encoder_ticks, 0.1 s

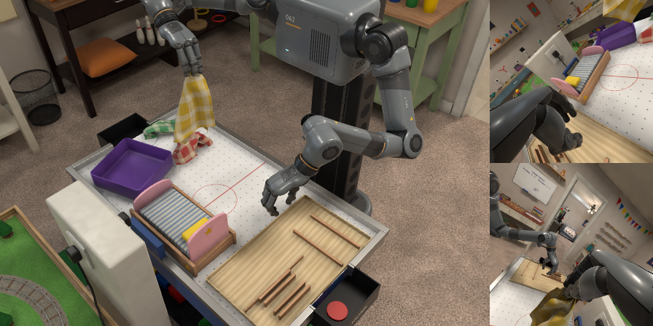R joints 47 78 -17 123 123 -62 -18, 483 -107 414, 3 34 -94, 27 90 33, 0, tips 15 40 125, 24 54 126, 6 54 125, -13 47 121. L joints 5 30 -6 126 37 -84 -2, 515 232 149, 1 1 -100, -87 49 0, 30, tips 17 -24 123, 26 -70 124, 6 -70 124, -15 -70 121. Torso joints 631. Base. Camera 1134 753 1070, -50 -52 -69, -70 72 -4
2579,2933,1849,3442,3444,1347,1841,0,15,40,125,24,54,126,6,54,125,-13,47,121,2102,2393,1977,3479,2475,1090,2027,30,17,-24,123,26,-70,124,6,-70,124,-15,-70,121,631,0,0,2048

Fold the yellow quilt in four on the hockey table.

2598,2915,1826,3469,3442,1361,1849,0,20,70,113,23,36,119,6,45,121,-13,47,121,2100,2393,1976,3479,2474,1091,2026,30,17,-23,123,25,-70,124,6,-70,124,-14,-70,121,632,0,0,2048
